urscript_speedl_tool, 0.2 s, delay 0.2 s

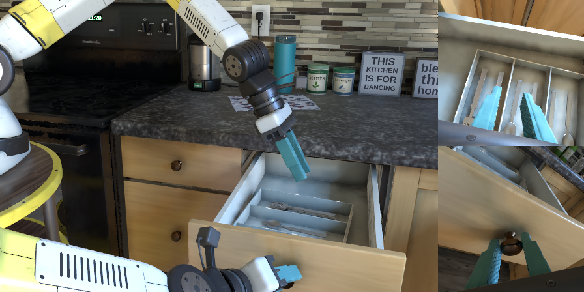R 110 442 598, 60 37 71, 68 -71 -20, 31. L 177 351 843, 46 87 -18, -37 0 -93, 30. Camera 484, 0 33 94, 100 -1 0

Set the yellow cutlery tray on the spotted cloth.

speedl(in_tool([0.000, 0.000, 0.000, 0.00, 0.00, 0.00]), a=5) # right
rq_move(255) # right
speedl(in_tool([-0.090, -0.003, 0.141, 0.00, 0.00, 0.00]), a=5) # left
rq_move(185) # left
